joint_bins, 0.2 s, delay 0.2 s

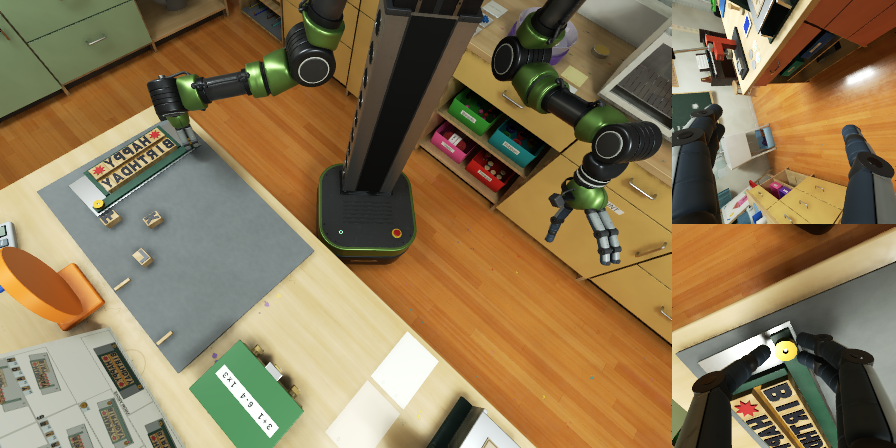R joints 80 7 73 -39 -71 -98, 94 -662 39, 2 1 -100, 89 46 2, 28, tips 0 -24 146, 12 22 147, -12 22 147. L joints 10 -12 124 0 -100 -1, 495 294 252, 77 14 -62, -61 -9 -78, 126, tips 0 75 145, 12 -74 147, -12 -74 147. Torso joints 766. Base. Camera 734 -315 869, -41 10 -91, 2 99 10

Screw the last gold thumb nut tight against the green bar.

128 128 127 129 128 129 34 128 129 128 128 127 128 128 127 128 128 128 128 128 128 128 255 128 128 128 128 128 128 128 128 128 128 128 128 128
